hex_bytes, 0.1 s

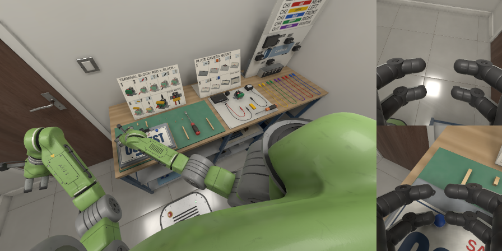R -386 668 383, -61 64 46, 60 -1 80, 12, tips 19 -14 131, 18 14 131, -18 14 131, -18 -13 130. L -616 544 103, -60 71 -37, -52 0 85, 30, tips 18 23 130, 18 -23 131, -18 -23 130, -18 23 130. Base. Camera 760, 0 82 57, 100 0 0

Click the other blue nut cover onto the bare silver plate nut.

859831794800800800D928007CD80080083280080083B8018007C87FF800800800800800800C34800800800800800800800800800800800800800800800
